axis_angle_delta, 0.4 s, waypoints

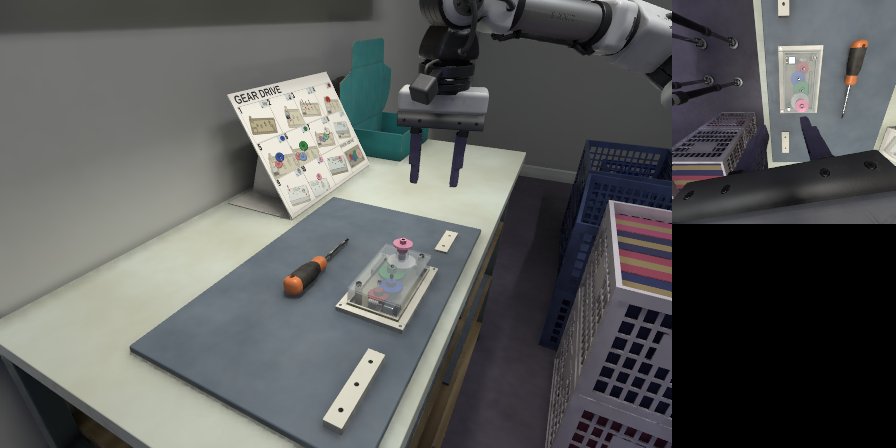R 585 -96 209, 0 -1 -100, 97 25 0, 44. Camera 422 442 418, 46 -75 -47, -85 -52 0

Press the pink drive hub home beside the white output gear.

position: -0.3 0.1 0.2; rotation: -0.20 0.98 0.07 0.3
